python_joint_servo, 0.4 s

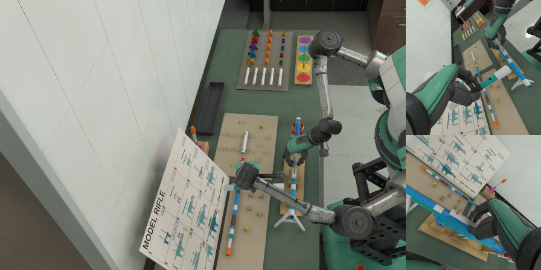R joints 122 19 -111 121 -113 78 -67, 419 28 958, 1 2 -100, 100 -10 1, 11, tips 15 34 124, 24 61 126, 6 60 125, -9 40 59, -20 35 59. L joints 88 37 -48 62 100 -102 -60, 573 216 1076, 0 1 -100, -1 100 1, 11, tips 15 -31 124, 23 -58 125, 6 -57 126, -9 -40 61, -20 -38 57. Torso joints 239. Base. Camera 540 981 2188, 15 -66 -74, -99 -9 -12
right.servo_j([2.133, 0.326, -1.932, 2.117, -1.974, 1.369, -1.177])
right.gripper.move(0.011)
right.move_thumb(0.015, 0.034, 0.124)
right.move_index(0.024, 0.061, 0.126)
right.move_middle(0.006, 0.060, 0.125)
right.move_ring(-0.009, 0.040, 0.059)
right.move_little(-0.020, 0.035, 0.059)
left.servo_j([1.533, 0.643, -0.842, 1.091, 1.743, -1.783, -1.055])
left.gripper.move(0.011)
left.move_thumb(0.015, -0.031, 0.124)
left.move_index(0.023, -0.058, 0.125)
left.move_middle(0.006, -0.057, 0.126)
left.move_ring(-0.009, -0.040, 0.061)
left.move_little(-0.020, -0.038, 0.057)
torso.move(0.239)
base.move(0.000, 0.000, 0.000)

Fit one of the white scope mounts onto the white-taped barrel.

right.servo_j([2.122, 0.321, -1.942, 2.115, -1.990, 1.364, -1.166])
right.gripper.move(0.000)
right.move_thumb(0.016, 0.048, 0.120)
right.move_index(0.023, 0.055, 0.124)
right.move_middle(0.006, 0.054, 0.123)
right.move_ring(-0.010, 0.040, 0.058)
right.move_little(-0.019, 0.035, 0.059)
left.gripper.move(0.000)
left.move_thumb(0.016, -0.042, 0.121)
left.move_index(0.023, -0.054, 0.124)
left.move_middle(0.006, -0.051, 0.123)
left.move_ring(-0.010, -0.040, 0.060)
left.move_little(-0.020, -0.038, 0.056)
base.move(0.000, 0.000, -0.001)
